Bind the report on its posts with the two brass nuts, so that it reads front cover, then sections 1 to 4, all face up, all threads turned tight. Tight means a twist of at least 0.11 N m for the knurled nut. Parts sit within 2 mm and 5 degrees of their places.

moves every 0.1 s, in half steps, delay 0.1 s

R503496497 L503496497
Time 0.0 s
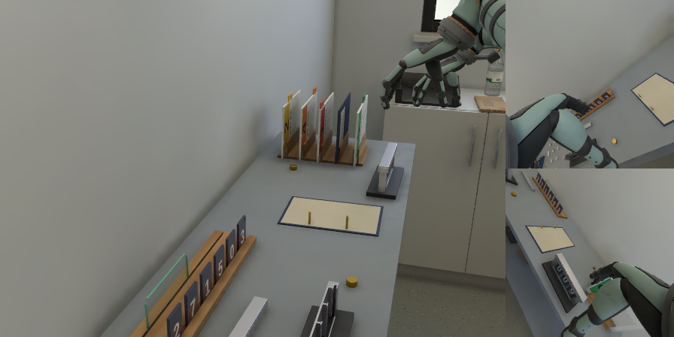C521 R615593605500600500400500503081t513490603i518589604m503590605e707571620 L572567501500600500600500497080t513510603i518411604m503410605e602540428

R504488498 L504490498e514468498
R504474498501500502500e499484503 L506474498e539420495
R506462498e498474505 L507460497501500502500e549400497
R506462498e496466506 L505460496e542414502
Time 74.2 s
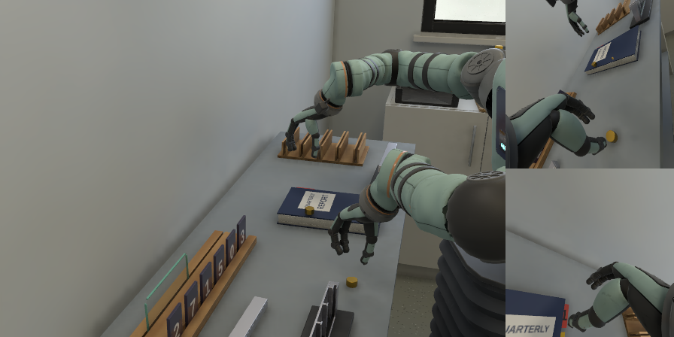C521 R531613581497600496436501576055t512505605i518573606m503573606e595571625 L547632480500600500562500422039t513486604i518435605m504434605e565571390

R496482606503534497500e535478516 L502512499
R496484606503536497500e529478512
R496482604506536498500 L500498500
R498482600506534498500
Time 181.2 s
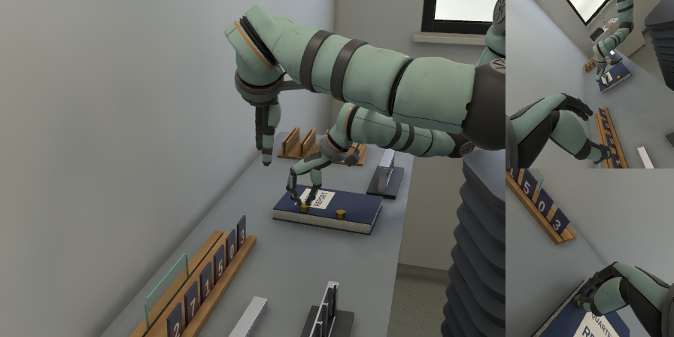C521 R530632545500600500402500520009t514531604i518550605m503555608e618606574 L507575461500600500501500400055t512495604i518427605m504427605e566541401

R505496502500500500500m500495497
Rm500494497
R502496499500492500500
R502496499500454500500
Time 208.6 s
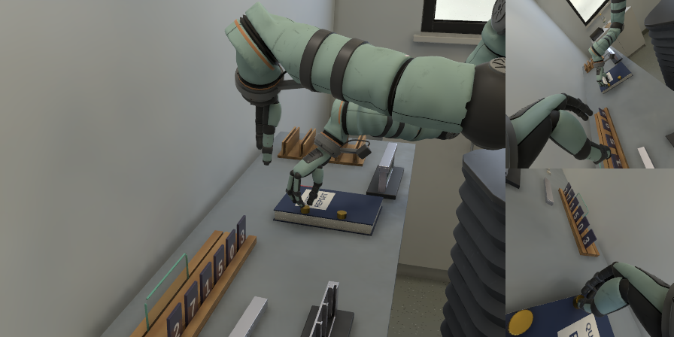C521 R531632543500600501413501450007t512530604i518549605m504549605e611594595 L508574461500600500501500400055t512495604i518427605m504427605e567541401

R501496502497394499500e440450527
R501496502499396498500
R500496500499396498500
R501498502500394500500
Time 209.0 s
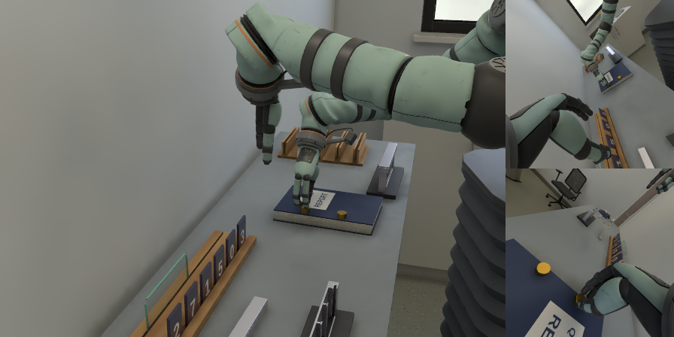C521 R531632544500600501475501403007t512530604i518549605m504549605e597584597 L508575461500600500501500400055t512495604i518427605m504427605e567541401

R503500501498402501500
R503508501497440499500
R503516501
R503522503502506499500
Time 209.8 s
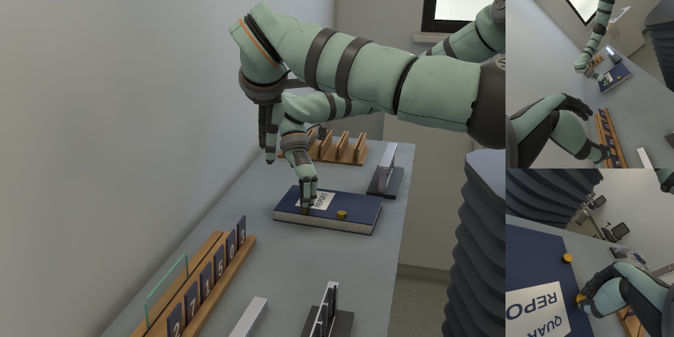C521 R531633543499600499513500401007t511528604i518547604m504549605e592582594 L508574461500600500501500400055t512495604i518427605m504427605e566541401

R502530506499554498500t503502500i500504502
R502532506499556498500i500505502
R502530506501556497500i500506502
R504530505501550497500t504503500i500507502
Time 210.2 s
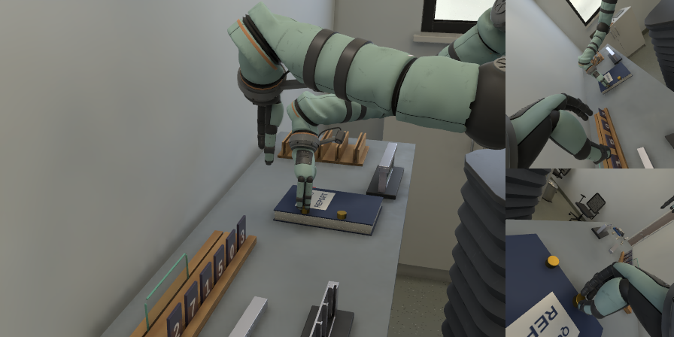C521 R531633543499600499472499404007t510528604i518546604m504549605e601586598 L508574461500600500501500400055t512495604i518427605m504427605e566541401

R504530505500538500500t505503500i500508502
R502530506500524500500t506503500
R502530504501514497500t508503501i500508503
Rt509502501i500508503
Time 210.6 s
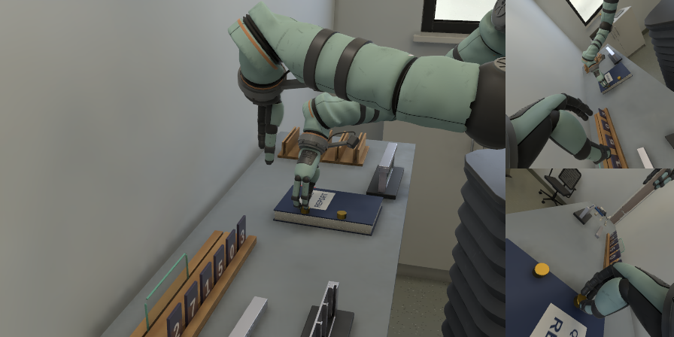C521 R531633543499600499450499413006t509530604i518547604m504549605e604588599 L508574461500600500501500400055t512495604i518427605m504427605e566541401

Ri500509503
Rt510501500
Rt511501500i500510503
R502530504499510498500t512501500
R503530503501546497500t512501500i500511503e536530487
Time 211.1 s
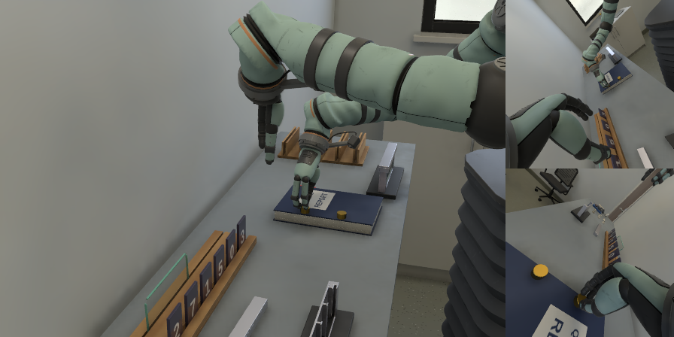C521 R531633543499600499448499415005t510530604i518547605m504549605e605588599 L508574461500600500501500400055t512495604i518427605m504427605e566541401

R503530501501578497500t512501500e551546472
R503528501499564498500t512501500i500512503
R504528500500530500500t513500500i500512503
R503528501500510500500
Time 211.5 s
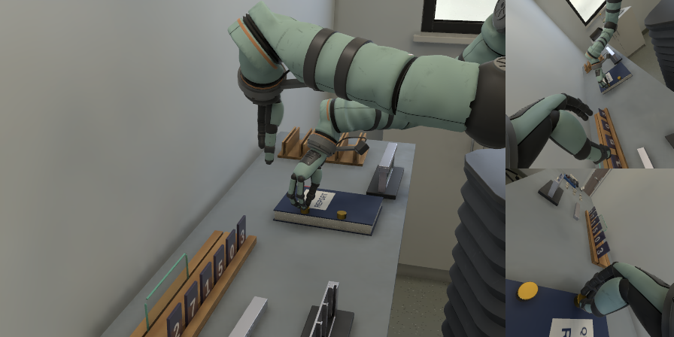C521 R531633543499600499418499442005t510531604i518548605m504550605e612594595 L508574461500600500501500400055t512495604i518427605m504427605e566541401

Rt514499500i500512502m500499500
Rt514499501
R503528501501502497500t515498501i500512502
Ri500499500
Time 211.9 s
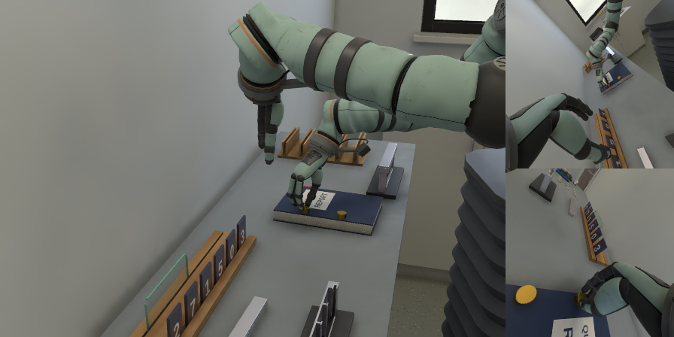C521 R531634544499600500417499444009t512532603i518558607m504550605e612594595 L508574461500600500501500400055t512495604i518427605m504427605e566541401

R504526494499508498500t513496502i500492499m500499500
R504526494497546499500i500491498
R504526494497578499500t513495502
R506526493497562499500t513494502i500494498
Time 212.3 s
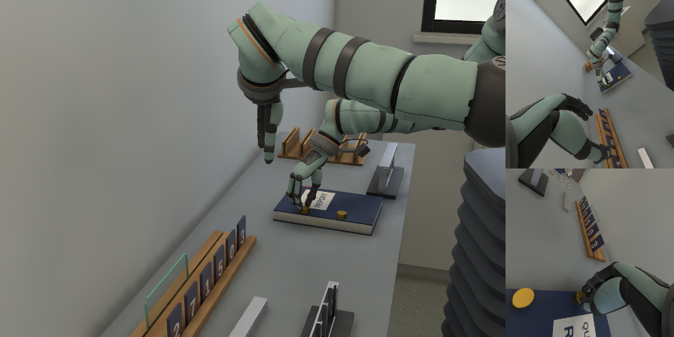C521 R531633545500600500407500464006t513532604i518553606m504549605e615599588 L508574462500600500501500400055t512495604i518427605m504427605e566541401

R505526491498530501500m500501500
R504526494500512500500t515493502i499494499
Rt516492502i499494499
Rt517492502i499493498
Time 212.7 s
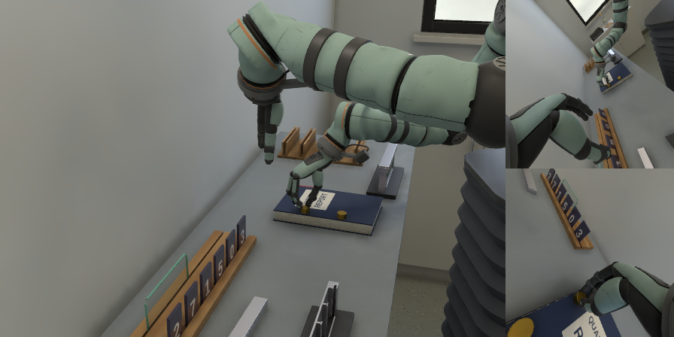C521 R531634544500600501401500484006t511532603i518552606m504549605e617602584 L508574461500600500501500400055t512495604i518427605m504427605e566541401

Rt517491502
R504526494497504499500t518491502i499493498
R504526494497516499500
R507526495497530499500t518491502
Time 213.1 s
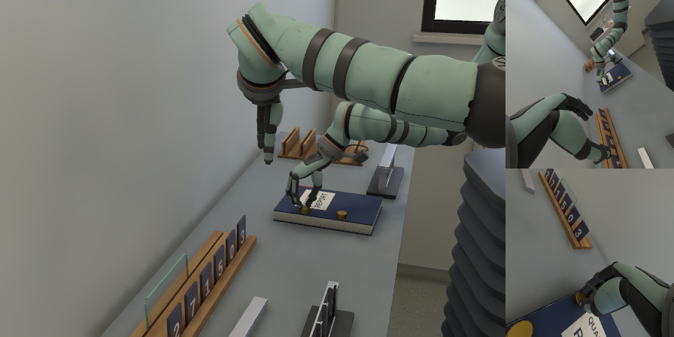C521 R531633544500600500401500489005t511531604i517548605m504550605e617602582 L508574461500600500501500400055t512495604i518427605m504427605e566541401

R507528495497526499500
R506528493500516500500
Rt518491502
Ri500498499
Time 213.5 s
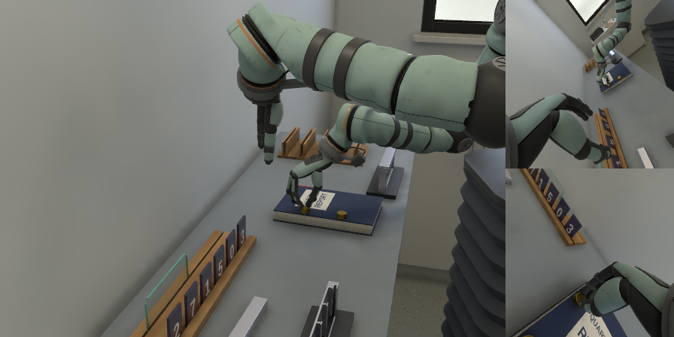C521 R531633544499600501400499501005t510531604i517547605m504550605e618604578 L508574461500600500501500400055t512495604i518427605m504427605e566541401

Rt518490502
hold
R505526496t517486502i500502500m500503500
R504516494t517479502i500509500m500508500
R504504494t517471501i500517500m500513500
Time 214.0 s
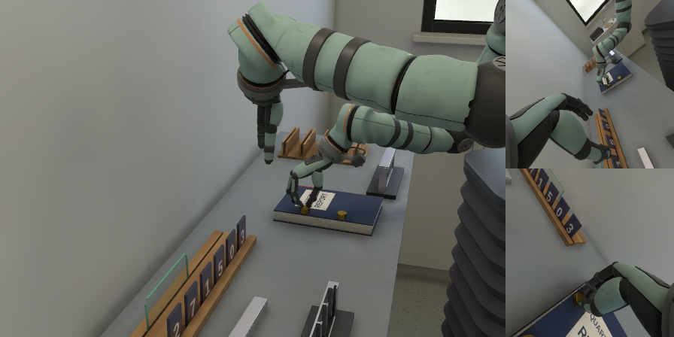C521 R531633544500600501400500502008t512530604i518550604m504553605e618604578 L508574461500600500501500400055t512495604i518427605m504427605e566541401

R504494494t515463498i499523499m500516500
R502476499t499478498i500518500m500516500
R504462500t489496499
R506458504498502501500t488506501i500503501
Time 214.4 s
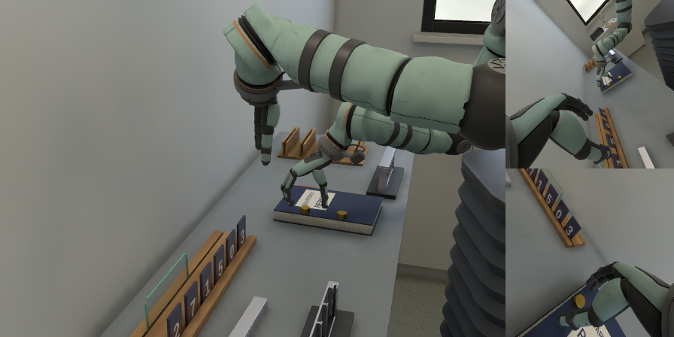C521 R531630543500600500400500502061t521498604i518573605m503571605e618605577 L507575461500600500501500400055t512495604i518427605m504427605e567541401

R503454518500506500500
R501452539500510500500t496504500
R496452569501516502500
R493456592503522501500
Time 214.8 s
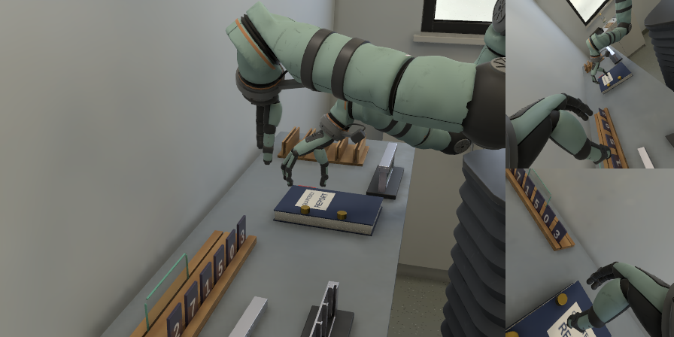C521 R531620552499600500400499510055t513505605i517573605m503573605e617604578 L508575461500600500501500400055t512495604i518427605m504427605e567541401

R493462603502526499500
R494470606502526499500e494486533
R495474608502524499500
R495476608500522500500
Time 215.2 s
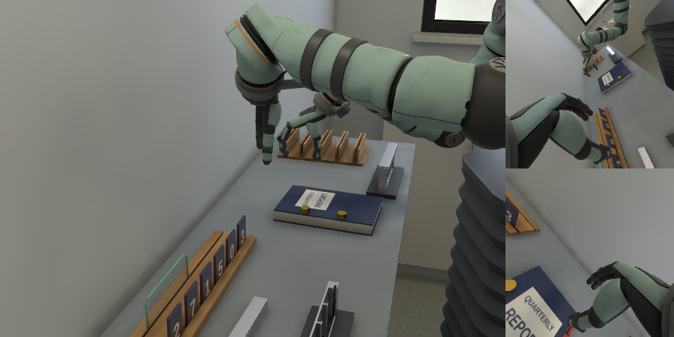C521 R529613576500600500404500529055t513505605i517573605m503573605e616601584 L508574461500600500501500400055t512495604i518427605m504427605e567541401

R497476607500520500500
R498478605500520500500
R497480586500516500500
R499484559501512502500
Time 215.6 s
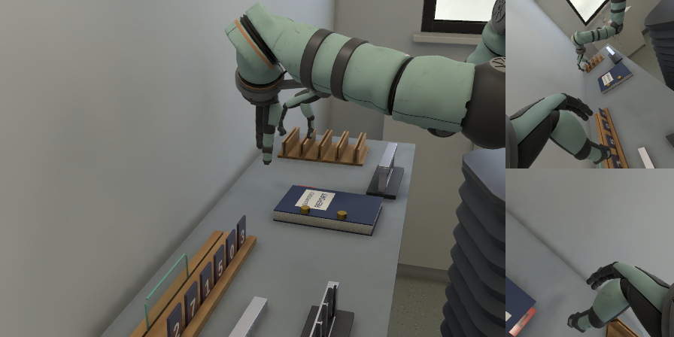C521 R528608598500600499409501542055t513505605i517573605m503573605e615598592 L508575461500600500501500400055t512495604i518427605m504427605e567541401

R502490530
R501494508
hold
hold
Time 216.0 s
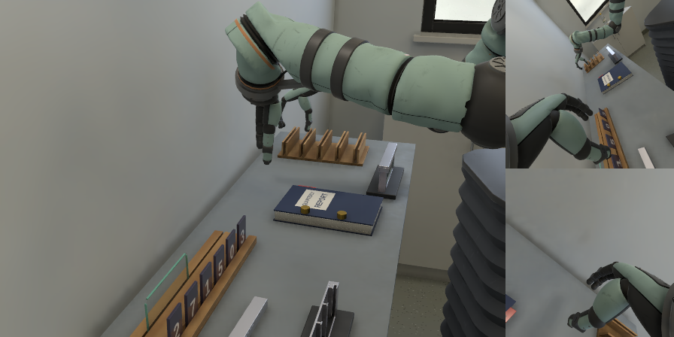C521 R528607602500600500410500544055t513505605i517573605m503573605e615597593 L508575461500600500501500400055t512495604i518427605m504427605e567541401

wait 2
R504498498
hold
R504498498
hold
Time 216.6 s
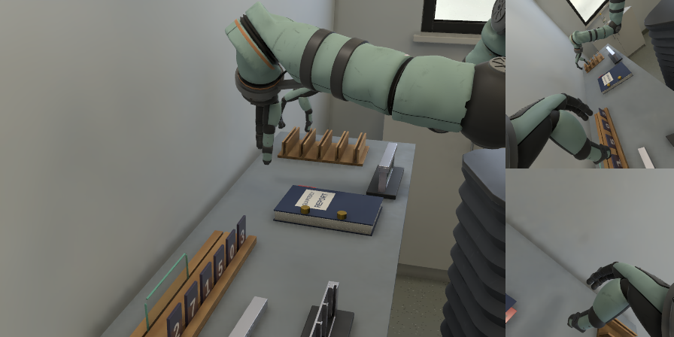C521 R528608602500600500410500544055t513505605i517573605m503573605e615597593 L508575461500600500501500400055t512495604i518427605m504427605e567541401

hold
hold
hold
hold
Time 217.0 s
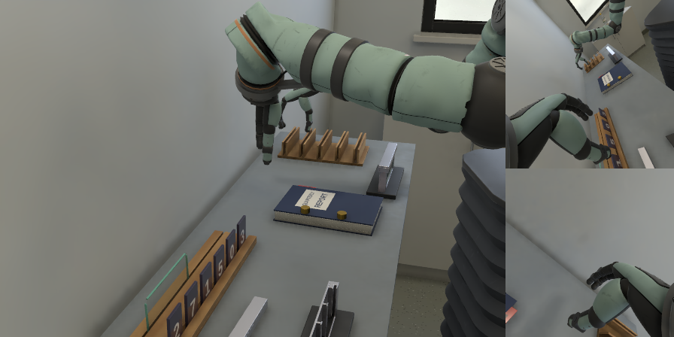C521 R528608602500600500410500544055t513505605i517573605m503573605e615597593 L508575461500600500501500400055t512495604i518427605m504427605e567541401

hold
hold
hold
hold
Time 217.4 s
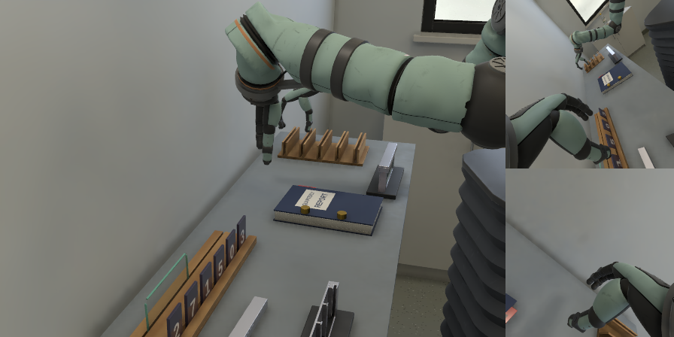C521 R528608602500600500410500544055t513505605i517573605m503573605e615597593 L508575461500600500501500400055t512495604i518427605m504427605e567541401

done
